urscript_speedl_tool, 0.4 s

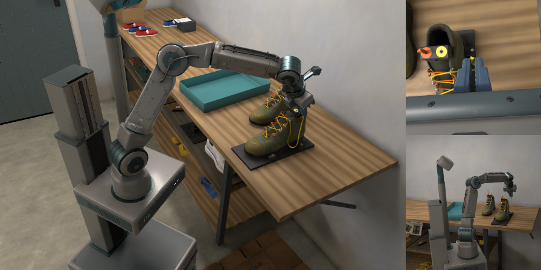R 382 597 899, 47 84 27, 48 1 -88, 5. Base. Camera 820, 2 62 78, 100 -4 0

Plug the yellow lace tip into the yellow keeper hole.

speedl(in_tool([0.029, -0.108, 0.020, 0.00, 0.41, 0.01]), a=5)
rq_move(255)
set_base([0.000, 0.000, 0.000])
